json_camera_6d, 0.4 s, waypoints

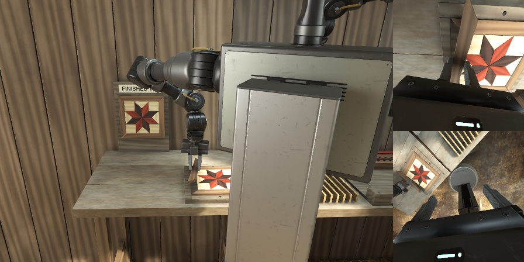R 364 -129 939, -2 94 35, 89 18 -43, 110. L -7 156 1236, -1 94 35, 99 6 -12, 26. Base. Camera 654, 2 -94 -35
{"right": {"position": [0.364, -0.129, 0.939], "rotation": [0.465, -0.300, 0.833, 0.885, 0.178, -0.430], "gripper": 0.110}, "left": {"position": [-0.007, 0.156, 1.236], "rotation": [0.130, -0.346, 0.929, 0.991, 0.058, -0.117], "gripper": 0.026}, "base": [0.000, 0.000, 0.000]}

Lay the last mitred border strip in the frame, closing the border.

{"right": {"position": [0.364, -0.129, 0.939], "rotation": [0.465, -0.301, 0.833, 0.885, 0.179, -0.429], "gripper": 0.110}, "left": {"position": [-0.015, 0.171, 1.213], "rotation": [-0.049, -0.346, 0.937, 0.999, -0.005, 0.051], "gripper": 0.000}, "base": [0.000, 0.000, 0.000]}
